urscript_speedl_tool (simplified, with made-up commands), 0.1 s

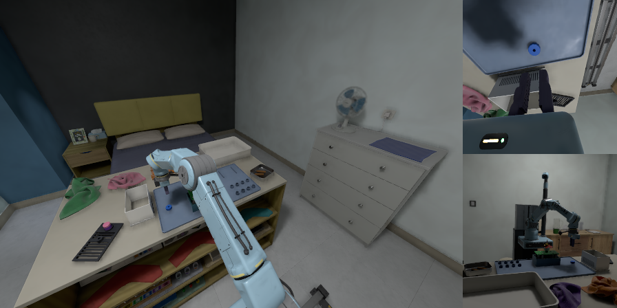R -335 579 607, -1 100 0, 50 0 -87, 16. Base. Camera 729, 0 50 86, 100 0 0

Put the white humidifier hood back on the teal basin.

speedl(in_tool([0.000, 0.000, 0.000, 0.00, 0.00, 0.00]), a=5)
rq_move(199)
set_base([-0.004, 0.270, -0.01])
